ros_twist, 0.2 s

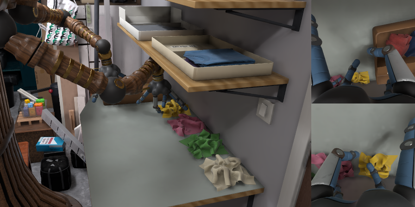R 750 160 867, 15 9 -98, 58 80 17, 40, tips 0 -30 179, 143 0 160, 0 30 179, -145 0 158. L 501 330 903, 18 0 -98, -59 80 -11, 40, tips 0 30 179, 146 0 158, 0 -29 179, -146 0 158. Camera 379 -1275 1552, 21 89 -41, 98 -22 3

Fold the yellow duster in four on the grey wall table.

right_twist: {linear: {x: 0.074, y: 0.081, z: -0.023}, angular: {x: -0.10, y: 0.16, z: -0.04}}
right_gripper: {position: 0.040}
right_thumb: {thumb_x: 0.000, thumb_y: 0.000, thumb_z: 0.000}
right_index: {index_x: 0.000, index_y: 0.000, index_z: 0.000}
right_middle: {middle_x: 0.000, middle_y: 0.000, middle_z: 0.000}
right_ring: {ring_x: 0.000, ring_y: 0.000, ring_z: 0.000}
left_twist: {linear: {x: 0.000, y: 0.000, z: 0.000}, angular: {x: 0.00, y: 0.00, z: 0.00}}
left_gripper: {position: 0.040}
left_thumb: {thumb_x: 0.000, thumb_y: 0.000, thumb_z: 0.000}
left_index: {index_x: 0.000, index_y: 0.000, index_z: 0.000}
left_middle: {middle_x: 0.000, middle_y: 0.000, middle_z: 0.000}
left_ring: {ring_x: 0.000, ring_y: 0.000, ring_z: 0.000}
